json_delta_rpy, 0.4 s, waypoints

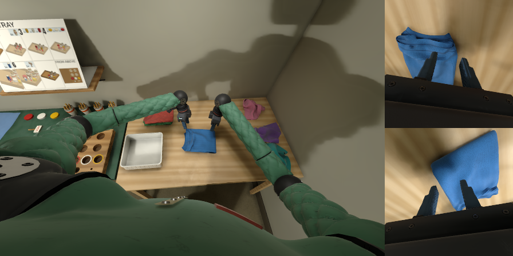R 681 15 881, -16 14 -98, -99 -1 16, 44. L 665 184 870, -16 -19 -97, 99 -3 -16, 44. Base. Camera 133 19 1678, 53 12 -84, 23 -97 0

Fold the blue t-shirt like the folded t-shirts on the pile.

{"right": {"position": {"x": 21.8, "y": -3.9, "z": -9.5}, "rotation": {"roll": 0.0, "pitch": 3.7, "yaw": 13.5}}, "left": {"position": {"x": 6.9, "y": -15.4, "z": 0.0}, "rotation": {"roll": 2.6, "pitch": 3.9, "yaw": 11.2}}, "base": {"forward": 0.1, "left": -0.1, "turn_left": 0.0}}
